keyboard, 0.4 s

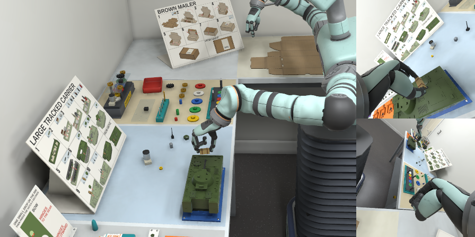R 266 716 1842, 0 100 0, -65 0 -76, 0, tips 18 37 68, 15 40 104, 5 36 62. L 13 793 1117, 1 100 0, 100 -1 3, 15, tips 13 -20 104, 13 -58 105, 5 -37 53. Base. Camera 919, -4 52 85, 100 9 0

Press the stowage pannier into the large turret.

L> a13 s84 e7 x15
